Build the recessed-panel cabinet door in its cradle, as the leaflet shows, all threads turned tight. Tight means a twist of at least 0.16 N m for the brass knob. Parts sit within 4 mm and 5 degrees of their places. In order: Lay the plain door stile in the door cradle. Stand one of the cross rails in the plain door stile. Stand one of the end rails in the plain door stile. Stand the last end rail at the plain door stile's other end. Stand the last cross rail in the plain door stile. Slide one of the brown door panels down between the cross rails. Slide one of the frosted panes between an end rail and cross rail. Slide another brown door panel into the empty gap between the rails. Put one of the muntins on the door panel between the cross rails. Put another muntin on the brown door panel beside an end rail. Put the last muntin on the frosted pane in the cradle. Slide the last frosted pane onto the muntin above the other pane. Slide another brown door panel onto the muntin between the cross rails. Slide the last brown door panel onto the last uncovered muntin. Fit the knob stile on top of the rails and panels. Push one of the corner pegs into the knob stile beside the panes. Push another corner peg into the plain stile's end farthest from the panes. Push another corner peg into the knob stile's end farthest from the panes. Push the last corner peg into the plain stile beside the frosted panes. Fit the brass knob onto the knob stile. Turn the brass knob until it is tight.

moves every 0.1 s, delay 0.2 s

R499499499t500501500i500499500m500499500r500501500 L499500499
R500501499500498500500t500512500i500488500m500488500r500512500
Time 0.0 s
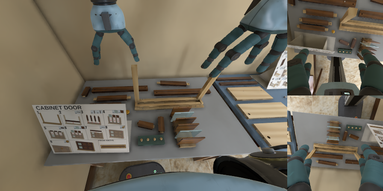C550 R558534306500600500401500484111t519434631i519566631m481566631r481434631e602499247 L477541330500600500599500516112t519566631i519434631m481434631r481566631e428501272

R502504499501494500500
R504510500502488501500t500511500i500489500m500489500r500511500 L499499498
R507516502503481502500t500502501i500496501m500496501r500504501
R510522505504474502500t500513501i500480501m500480501r500520501
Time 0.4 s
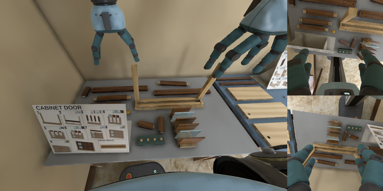C550 R558535306500600500402500480094t519445631i519556632m481556632r481444632e603499247 L477541330500600500599500516112t519566631i519434631m481434631r481566631e428501273

R512527508504468502500t500504500i500494500m500494500r500506500
R512531510505464503500t500514500i500478500m500478500r500522500
R512533511505462502500t500498499i500503499m500503499r500497499
R510531511505464502500t500495499i500508499m500508499r500492499 L499500499
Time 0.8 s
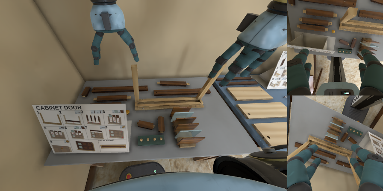C550 R562543309496600504413499451074t519454632i519544633m481544633r481456633e610507249 L477541330500600500599500516112t519566631i519434631m481434631r481566631e428501273

R508528510505467501500i500513498m500513498r500487498
R506523508504474501500
R504517505503481501500
R502510503502488500500
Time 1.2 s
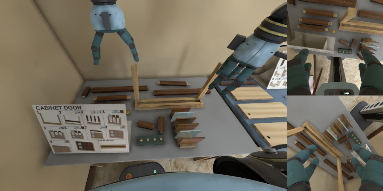C550 R565553313491599507440500420081t519450631i519548632m481548632r481452632e618519254 L477541330500600500599500516112t519566631i519434631m481434631r481566631e427501272

hold
hold
hold
R499499498
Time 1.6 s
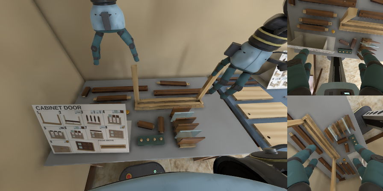C550 R566557314490599507452501412084t519450631i519551631m481551631r481449631e620525256 L477541330500600500599500516112t519566631i519434631m481434631r481566631e427501272

hold
L499499499
R499494499e500497502 L499494498e500495501
R499486499e500489503 L499486498e500487501
R499476499e500479502 L499477498e501479500
R499469498e498471500 L499470499e503475500
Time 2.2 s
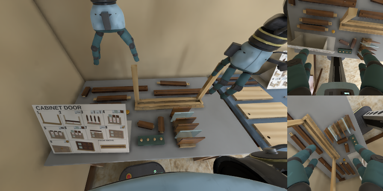C550 R566557314490599507452502412084t519450631i519551631m481551631r481449631e620526256 L477541330500600500599500516112t519566631i519434631m481434631r481566631e428501272

R499469498e498470499 L499469499e503474501
R499471498e499471500 L499470499e502474501
R499473498e500472500 L499473498e500474501
R499472499e500472500 L499473498e500473501
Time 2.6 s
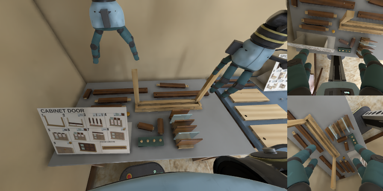C550 R566555314490599507452502412084t519450631i519551631m481551631r481449631e620525256 L477539330500600500599500516112t519566631i519434631m481434631r481566631e428501272

R499475499e501474501 L499476498e499473501
R499482498e502481502 L499482498e499477501
R499491498
hold
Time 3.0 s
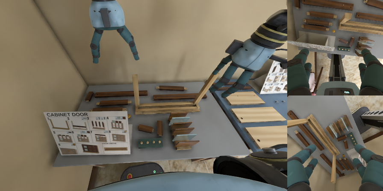C550 R566556314490599507452502412084t519450631i519551631m481551631r481449631e620525256 L477540330500600500599500516112t519566631i519434631m481434631r481566631e428501272

L499499499
hold
hold
hold
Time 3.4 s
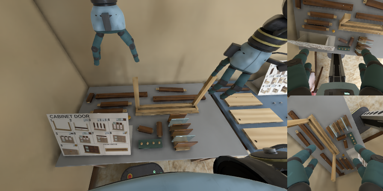C550 R566557314490599507452502412084t519450631i519551631m481551631r481449631e621527256 L477541330500600500599500516112t519566631i519434631m481434631r481566631e427501272

B502498504
B510489515
B521478532
B530469547
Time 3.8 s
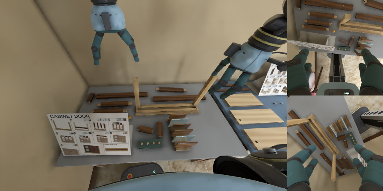C550 R566557314490599508452502412084t519450631i519551631m481551631r481449631e621527256 L477541330500600500599500516112t519566631i519434631m481434631r481566631e428501273

B536464555
B537463555
B532467549
B523476536
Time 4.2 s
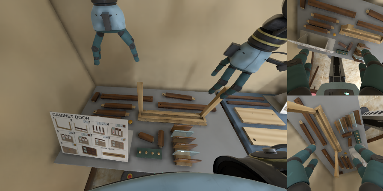C550 R566557314490599507452502412084t519450631i519551631m481551631r481449631e619526252 L477541330500600500599500516112t519566631i519434631m481434631r481566631e427501272

B511488519
hold
hold
hold
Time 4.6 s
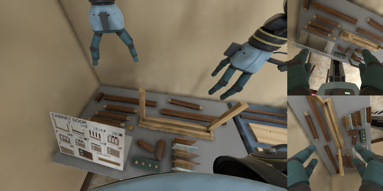C551 R565557313490599507452501412084t519450631i519551631m481551631r481449631e619526254 L476541328500600499599500516112t519566631i519434631m481434631r481566631e425500269

hold
hold
hold
hold
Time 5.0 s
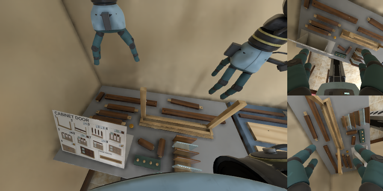C550 R566557314490599507452502412084t519450631i519551631m481551631r481449631e621526257 L477541330500600500599500516112t519566631i519434631m481434631r481566631e428501273

hold
hold
hold
hold
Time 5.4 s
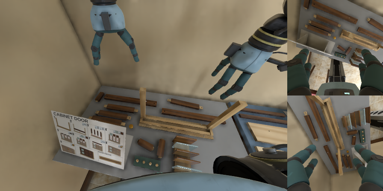C550 R566557314490599507452502412084t519450631i519551631m481551631r481449631e621526256 L477541329500600500599500516112t519566631i519434631m481434631r481566631e427501272

hold
hold
Re497491495
Re495485490
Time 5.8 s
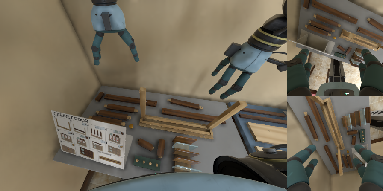C550 R566557314490599507452501412084t519450631i519551631m481551631r481449631e620526256 L477541330500600500599500516112t519566631i519434631m481434631r481566631e428501272

R499500499500499500500e494483489
R501503501501496500500e496489493
R503508505501490500500e500498498
R504515509502483500500e504509505
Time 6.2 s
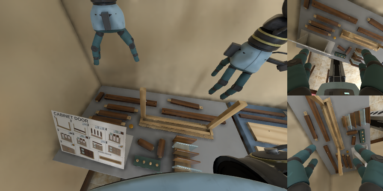C550 R566557314490599507453501412084t519450631i519551631m481551631r481449631e619523254 L477541330500600500599500516112t519566631i519434631m481434631r481566631e428501273

R505522512503476501500e506519510
R506528514504469501500e508527513
R506531515505465500500e509531514
R505533514505462499500e508532514
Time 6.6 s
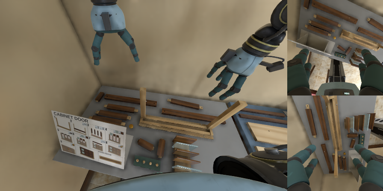C550 R568563318487599507472503404084t519450631i519551631m481551631r481449631e620524255 L477541330500600500599500516112t519566631i519434631m481434631r481566631e428501272

R505534513505462499500e506531513
R505535512505461499500e504528511
R505535512505462499500e502516507
R506534511505462499500e501511505
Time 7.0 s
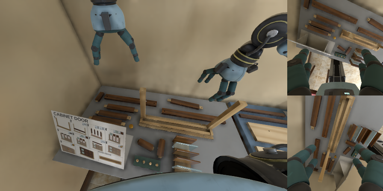C550 R570574323484599506516508402085t519450631i519551631m481551631r481449631e623535259 L477541330500600500599500516112t519566631i519434631m481434631r481566631e427501272

R506534510505462499500e501518507
R506534509506461499500e502527507
R506535509506461499500
R506535509506462499500
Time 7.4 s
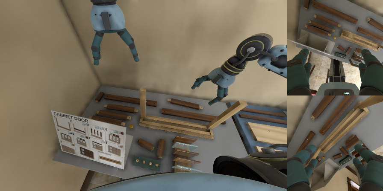C550 R572587327483598503558513419085t519450631i519551631m481551631r481449631e623541262 L477541330500600500599500516112t519566631i519434631m481434631r481566631e427501272

R506535509506462498500e498532508
R506535508507462498500e498530504
R505535508507462498500e497527505
R505536507507462498500e497524503
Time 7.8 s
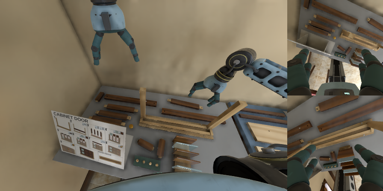C550 R574599331483598502587516454085t519450631i519551631m481551631r481449631e623552264 L477541330500600500599500516112t519566631i519434631m481434631r481566631e427501272

R505536508507462498500e496523504
R505536508507462498500e495526503
R504536508507462498500e494525504
R503536508507462497500
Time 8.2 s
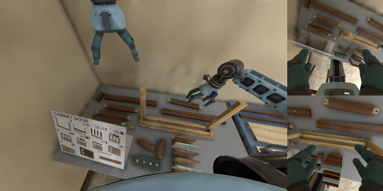C550 R576611334483599502599517498085t519450631i519551631m481551631r481449631e622560266 L477541330500600500599500516112t519566631i519434631m481434631r481566631e427501272

R502536509506461496500
R501535510506461496500
R501535511505462495500
R500535511505462495500
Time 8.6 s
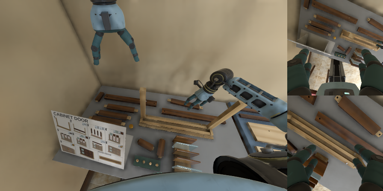C550 R578624338485599502590513543085t519450631i519551631m481551631r481449631e620569267 L477541330500600500599500516112t519566631i519434631m481434631r481566631e427501272

R500535511504462494500
R499535512503462493500
R498535513502463493500
R498535512502466493500
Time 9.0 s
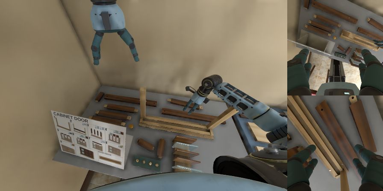C550 R578637342490600501562505578085t519450631i519551631m481551631r481449631e616576271 L477541329500600500599500516112t519566631i519434631m481434631r481566631e427501272

R498535510501471494500
R499532508501478495500
R499528505501485497500
R499521502501492498500
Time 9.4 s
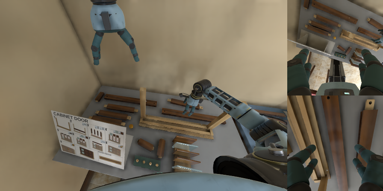C550 R578649346498600499528501596085t519450631i519551631m481551631r481449631e610583276 L477541329500600500599500516112t519566631i519434631m481434631r481566631e428501272

R499514500
hold
hold
R499500499500500500500
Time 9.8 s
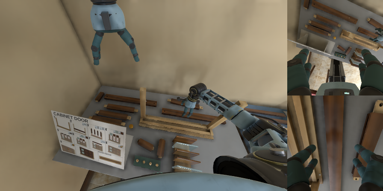C550 R578656347500600500519500598085t519450631i519551631m481551631r481449631e607586278 L477541329500600500599500516112t519566631i519434631m481434631r481566631e428501272

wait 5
R499498498
hold
hold
hold
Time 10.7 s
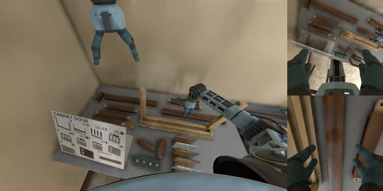C550 R578657347500600500519500598085t519450631i519551631m481551631r481449631e607586278 L477541329500600500599500516112t519566631i519434631m481434631r481566631e428501272

R499502499t500504500i500494500m500494500r500506500
R499506499
R499512498t500504500i500494500m500494500r500506500
R499518498t500505500i500494500m500494500r500506500
R499524498i500494500m500494500r500506500
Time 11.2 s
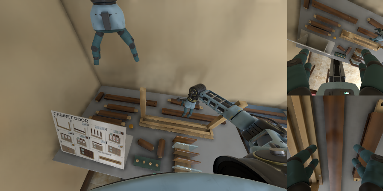C550 R578657347500600500519500598078t519452631i519547631m481547631r481453631e607587278 L477541329500600500599500516112t519566631i519434631m481434631r481566631e428501272

R499527498t500505500i500494500m500494500r500506500
R498525498t500505500i500495500m500494500r500506500
R499520498t500505500i500495500m500495500r500505500
R498513498t500505500i500495500m500495500r500505500
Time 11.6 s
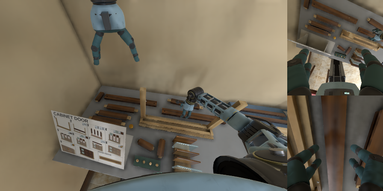C550 R578665347500600499519501598067t519457631i519541631m481541631r481459631e604589278 L477541329500600500599500516112t519566631i519434631m481434631r481566631e428501272

R499508498t500505500i500495500m500495500r500505500
Rt500505500i500495500m500495500r500505500
Rt500505500i500495500m500495500r500505500
Rt500505500i500495500m500495500r500505500
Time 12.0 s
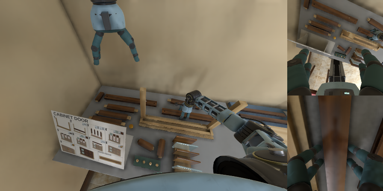C550 R577671346500600500519500598055t519464631i519536631m481535631r481465631e602591278 L477541329500600500599500516112t519566631i519434631m481434631r481566631e428501272

Rt500505500i500495500m500501500r500505500
Rt500502500i500500501r500500501
Rt500511498i500484497m500483497r500516497
Rt500521493i500467488m500466489r500532488
Rt500529488i500456478m500456480r500543479
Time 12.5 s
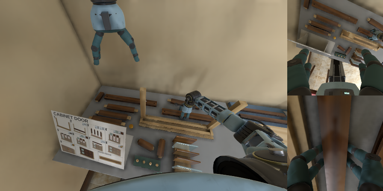C550 R577671346500600500519500598047t519469631i519532631m481533631r481469631e602591278 L477541329500600500599500516112t519566631i519434631m481434631r481566631e428501272

R500498500t500528489i500457479
R499496499r500540480
R499490499t500526490
R498482499501500501500
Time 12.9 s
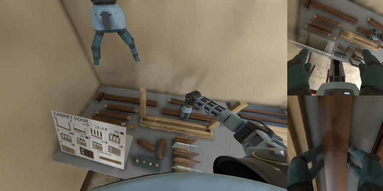C550 R578671346500600500519500598042t519472630i519530631m481530631r481472631e602591278 L477541329500600500599500516112t519566631i519434631m481434631r481566631e428501272

R494470501504500502500
R489459502507502505500
R479448504511504509500
R472442505514505513500
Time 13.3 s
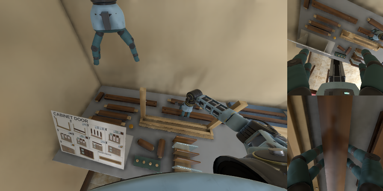C550 R577667347499600501519499598042t519472630i519530631m481530631r481472631e604589277 L477541329500600500599500516112t519566631i519434631m481434631r481566631e427501272

R464438507518506517500e519483483
R460437508520507519500
R457437507520508521500
R457437506520508523500
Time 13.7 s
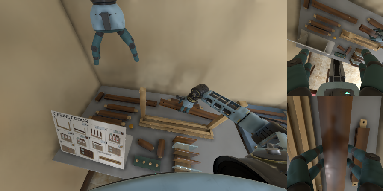C550 R568648349486598517525487596042t519472630i519530631m481530631r481472631e612583273 L477541329500600500599500516112t519566631i519434631m481434631r481566631e427501272

R457437505519507525500
R457437504518507526500
R457437504517506527500
R457438503516505529500e502502490
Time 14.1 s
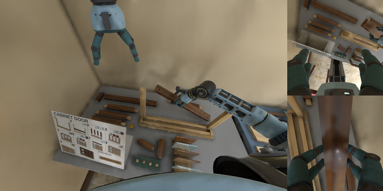C550 R554628352465584541539473588042t519472630i519530631m481530631r481472631e617577267 L477541329500600500599500516112t519566631i519434631m481434631r481566631e427501272

R459438502515504532500
R461439501514503534500
R464440498514502535500
R466441496514501534500
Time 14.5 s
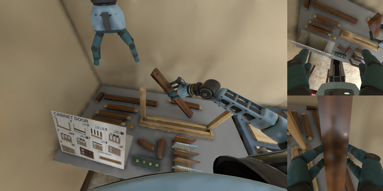C550 R539607354444559558554473580042t519472630i519530631m481530631r481472631e619576264 L477541329500600500599500516112t519566631i519434631m481434631r481566631e427501272

R471445494513501531500
R476451493512500528500
R482462493509499521500
R488473493506499515500
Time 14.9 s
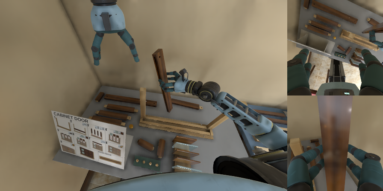C550 R527586354428524565564485575042t519472630i519530631m481530631r481472630e615584260 L477541329500600500599500516112t519566631i519434631m481434631r481566631e427501272

R493484495504499508500t500525491r500540481
R497493497502500504500
R498497498
hold
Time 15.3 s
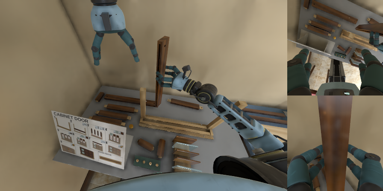C550 R522575352425503566566492575042t519472630i519530631m481530631r481472630e612590259 L477541329500600500599500516112t519566631i519434631m481434631r481566631e428501272

hold
hold
hold
hold
R499499498
